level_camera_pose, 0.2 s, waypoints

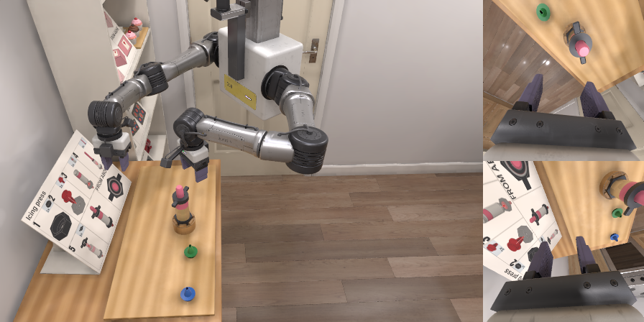R -376 735 833, -1 99 -10, 99 0 -10, 42. L -136 752 827, 0 100 0, -62 0 78, 66. Base. Camera 1031, 1 65 76, 100 -1 0
R406684458499599490599500490042 L466688457500600500438500578066 B500500500

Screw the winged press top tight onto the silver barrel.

done
